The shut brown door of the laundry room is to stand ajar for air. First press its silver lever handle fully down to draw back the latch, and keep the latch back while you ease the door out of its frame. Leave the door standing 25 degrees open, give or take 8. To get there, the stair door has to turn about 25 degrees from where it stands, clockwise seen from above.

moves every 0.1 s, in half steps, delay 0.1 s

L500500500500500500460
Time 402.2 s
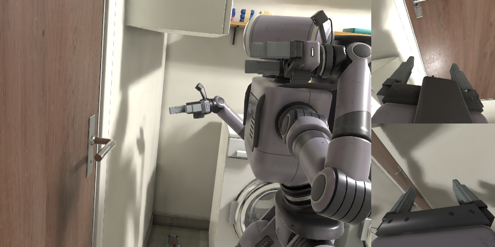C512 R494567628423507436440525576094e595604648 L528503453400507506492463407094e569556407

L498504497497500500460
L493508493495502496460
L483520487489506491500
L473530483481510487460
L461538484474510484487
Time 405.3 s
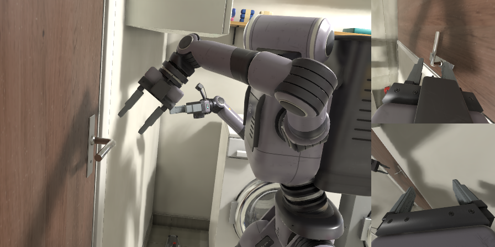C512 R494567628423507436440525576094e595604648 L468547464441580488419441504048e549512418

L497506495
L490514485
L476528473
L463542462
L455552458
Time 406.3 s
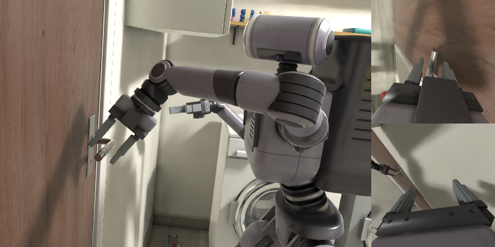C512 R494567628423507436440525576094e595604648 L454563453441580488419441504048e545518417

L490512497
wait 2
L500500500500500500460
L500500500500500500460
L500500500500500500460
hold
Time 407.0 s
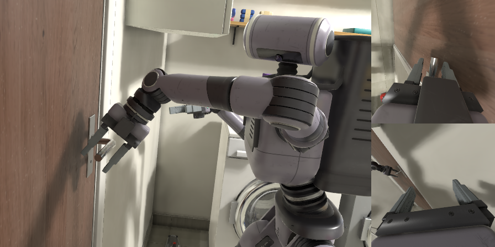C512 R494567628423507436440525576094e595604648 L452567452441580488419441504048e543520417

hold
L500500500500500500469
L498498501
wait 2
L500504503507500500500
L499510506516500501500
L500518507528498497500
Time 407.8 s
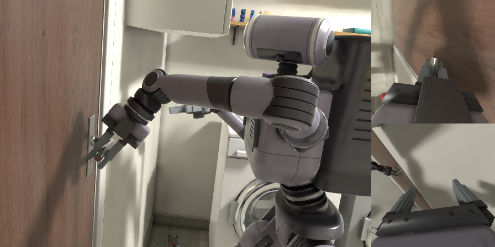C512 R494567629423507436440525576094e595604648 L452567452441580490420441504020e544521416

L500524510535498497500
L499526513539498496500
L498526514539498496500
L497526517539498496500
L496524518539498496500
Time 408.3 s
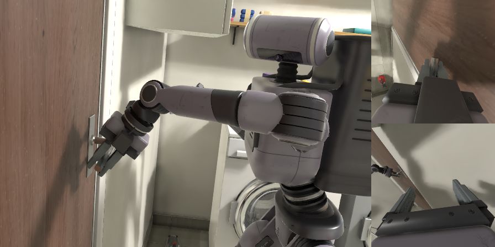C512 R494567628423507436440525576094e595604648 L452573455441580513419443487020e548527412

L497522520538498495500
L495522521538498495500
L496522522541498495500e503506498
L496520525541498495500e502504499
L496518525540498494500e497508500
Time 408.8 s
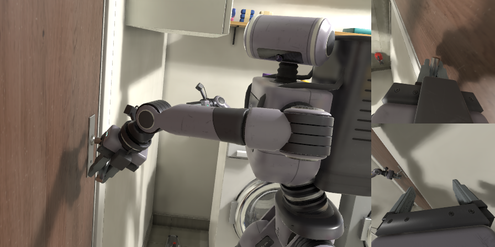C512 R494567628423507436440525576094e595604648 L452578459442574535418449472020e550531411

L496516525537498493500e497506500
L496512522533496494500e494502502
L495512521527498493500e494500502
L496514522521498492500e488502504
L498516521516498491500e486498505
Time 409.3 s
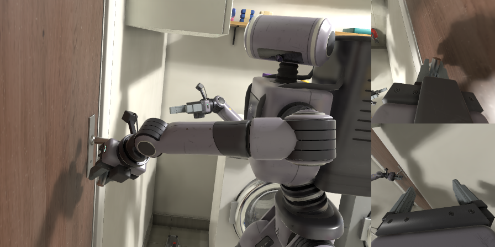C512 R494567628423507436440525576094e595604648 L452579462442561554418459460022e551533410

L498516521e485496506
Le485494506
hold
hold
L507516520506502491500
L514516520
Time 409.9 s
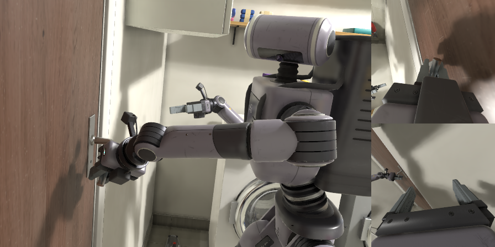C512 R494567628423507436440525576094e595604648 L452579462442559556419460458022e551534410

L529516516506506491500
L545516515504508492500
L558516513504510492500
L565516512504512492500
L573516509505512489500
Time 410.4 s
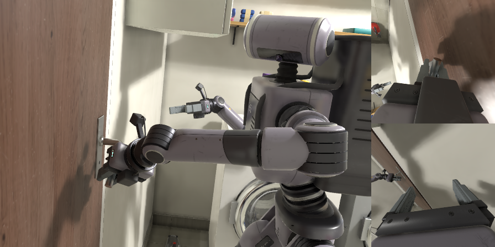C512 R494567628423507436440525576094e595604648 L460579461444559558417460462022e560540407

L581516506505514489500
L586516503505514489500
L586516500503514490500
L585514496501514492500
L585512491495514493500
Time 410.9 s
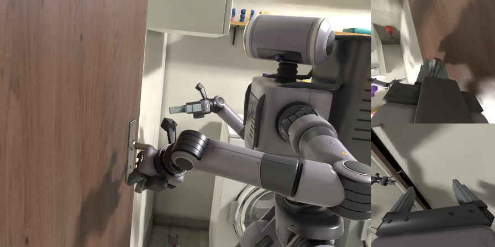C512 R494567628423507436440525576094e595604648 L479580457452559564413460472022e577559407

L580508482482514496500
L573502472473512500500e547528513
L566496465468510503500
L565492463466510504500
L559490463466508507500
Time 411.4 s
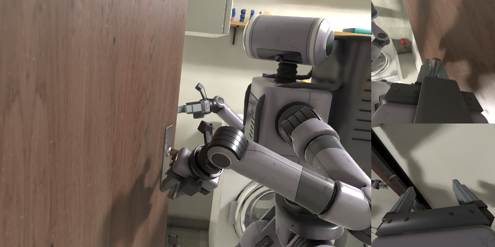C512 R494567628423507436440525576094e595604648 L497578448457570557412452492021e589568411

L553490464466506507500
L547488466467504509500
L544486469467504509500
L540486469467504509500
L535484473468502510500
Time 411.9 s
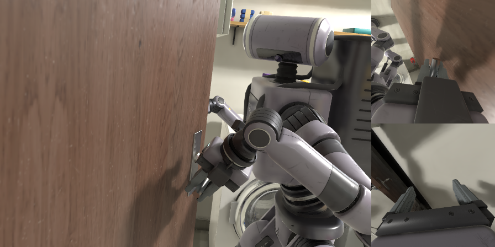C512 R494567628423507436440525576094e595604648 L509574438453579539419444515021e595572415

L530484476471502511500
L528486480477500509500
L526490484481500508500
L522492487485498506500e517506510
L517494490488496504500
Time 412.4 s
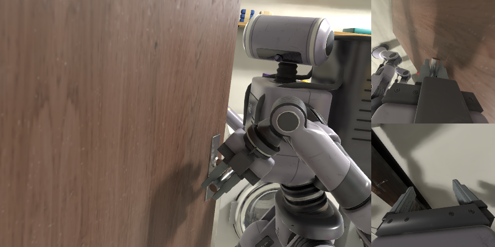C512 R494567628423507436440525576094e595604648 L515570432446581525426441531020e597575417

L513494493491496504500
L509496499492496503500
L506496501494494502500
L504498502
hold
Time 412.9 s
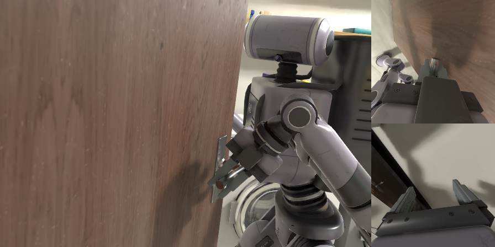C512 R494567628423507436440525576094e595604648 L517568430443580518428441537020e599575418

hold
L501498502500500500500
hold
hold
hold
L500500500500500500500
hold
hold
hold
L500500500500500500528
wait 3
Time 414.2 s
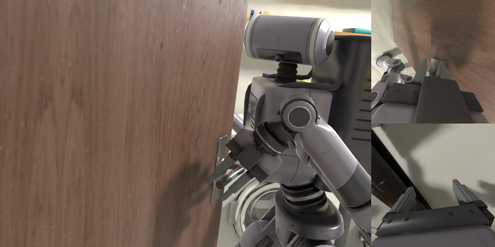C512 R494567628423507436440525576094e595604648 L517568430443580518429441538048e599576418

L503498500
L507492500500496500500
L516482498500494500500
L525466494
L535452490e503478490
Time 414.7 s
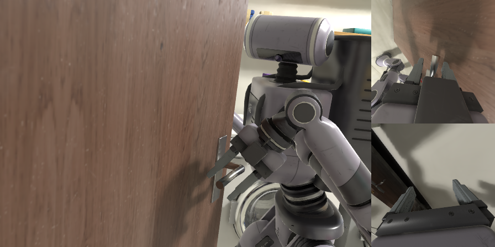C512 R494567628423507436440525576094e595604648 L520564430443580517428441536048e599575417

L542440487e506468488
L548434488e497468485
L547434486e491468484
L544440486e492468486
L533454488e500470490
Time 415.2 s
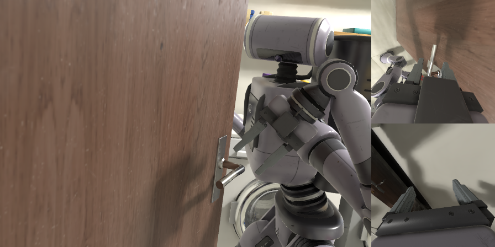C512 R494567628423507436440525576094e595604648 L532548426443580517428441536048e598567414

L521470495e507476495
L509488499e507486500
L502496499
hold
hold
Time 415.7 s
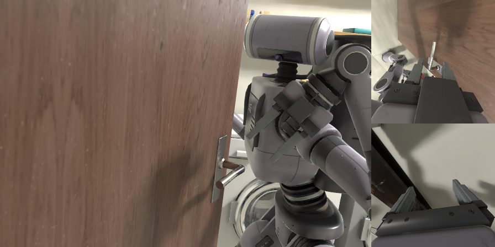C512 R494567628423507436440525576094e595604648 L535544425443580517428441536048e599564413

hold
hold
hold
hold
hold
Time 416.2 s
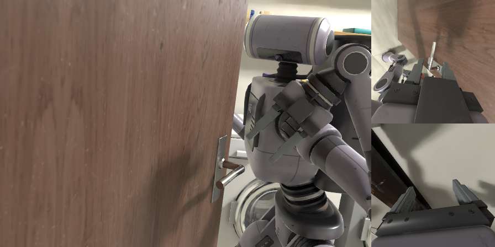C512 R494567628423507436440525576094e595604648 L535544425443580517428441536048e599564413

hold
hold
hold
hold
hold
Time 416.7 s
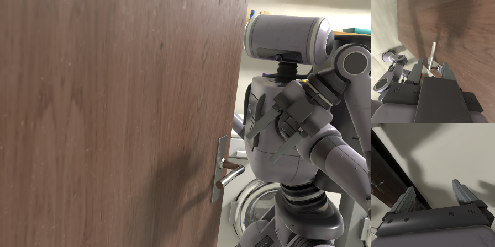C512 R494567628423507436440525576094e595604648 L535544425443580517428441536048e599564413

done
